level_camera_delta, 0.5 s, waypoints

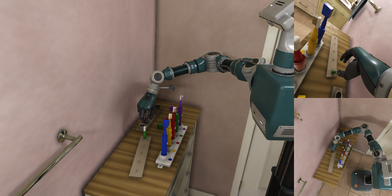R 13 702 1108, 0 100 -1, -52 -1 -86, 32, tips 15 23 124, 24 70 125, 6 70 125, -10 40 65, -21 39 60. Base. Camera 1703, 0 46 89, 100 -1 0

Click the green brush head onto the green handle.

R482536515502491499501t500500500m500500500r500500500l500500500 B500500500
